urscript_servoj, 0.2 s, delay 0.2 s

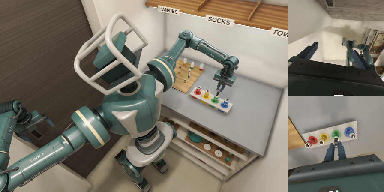R joints 110 71 77 110 -94 -82 -98, -171 -541 155, 1 0 -100, -99 -11 0, 12. L joints 24 103 -14 123 -74 92 -151, 311 402 251, 0 0 -100, 0 -100 0, 110. Torso joints 397. Base. Camera -375 241 943, 51 -40 -76, -69 -72 -9
servoj([1.9165, 1.2410, 1.3517, 1.9186, -1.6364, -1.4362, -1.7022]) # right
rq_move(226) # right
servoj([0.4214, 1.8055, -0.2391, 2.1515, -1.2871, 1.6094, -2.6302]) # left
rq_move(0) # left
set_torso([0.397])
set_base([0.000, 0.000, 0.0000])

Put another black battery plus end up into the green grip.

servoj([1.9198, 1.2357, 1.3716, 1.9274, -1.6296, -1.4014, -1.7047]) # right
rq_move(237) # right
servoj([0.4223, 1.8061, -0.2399, 2.1519, -1.2867, 1.6090, -2.6302]) # left
